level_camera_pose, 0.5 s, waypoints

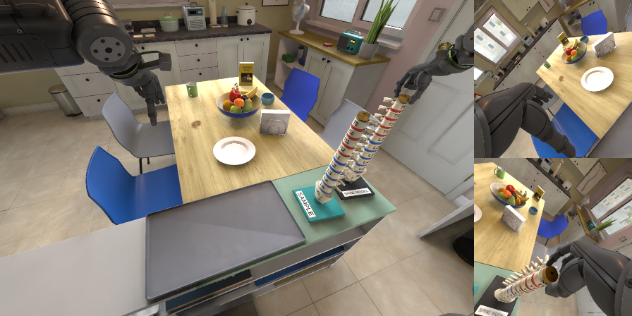R 487 253 514, -1 100 0, 5 0 100, 16, tips 3 20 105, 21 59 105, 6 38 58, -9 35 52, -18 34 48. L -189 227 398, 0 100 0, 14 0 -99, 81, tips 13 10 103, 18 -89 104, 3 -90 105, -11 -90 102, -24 -88 86. Base. Head -8 44. Camera 662, 0 70 72, 100 0 0
R622563379499600500505500600016t500500500i500500500m500500500r500500500l500500500 L453557349500600500514500401081t500500500i500500500m500500500r500500500l500500500 B500500500 E500500

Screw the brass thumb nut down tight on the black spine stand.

R622563379499600500505500600000t504516499i501484497r500500499
